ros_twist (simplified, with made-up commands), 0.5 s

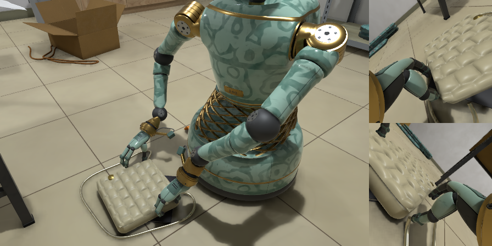R 274 -288 44, 35 -2 -94, 93 -10 35, 59, tips 23 0 104, 15 71 106, 3 73 105. L 343 -68 47, -10 -18 -98, -98 19 6, 46, tips 6 -12 104, 15 -70 105, 3 -69 105. Camera 745 297 728, -65 -49 -57, -60 80 0

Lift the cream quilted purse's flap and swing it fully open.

right_twist: {linear: {x: 0.001, y: -0.002, z: -0.001}, angular: {x: 0.01, y: 0.00, z: 0.02}}
right_gripper: {position: 0.056}
right_thumb: {thumb_x: 0.000, thumb_y: 0.000, thumb_z: 0.000}
right_index: {index_x: 0.000, index_y: 0.000, index_z: 0.000}
right_middle: {middle_x: 0.000, middle_y: 0.000, middle_z: 0.000}
left_twist: {linear: {x: -0.001, y: 0.004, z: 0.000}, angular: {x: -0.01, y: -0.01, z: 0.01}}
left_gripper: {position: 0.048}
left_thumb: {thumb_x: 0.010, thumb_y: 0.004, thumb_z: 0.000}
left_index: {index_x: 0.002, index_y: 0.002, index_z: -0.001}
left_middle: {middle_x: 0.000, middle_y: 0.000, middle_z: 0.000}
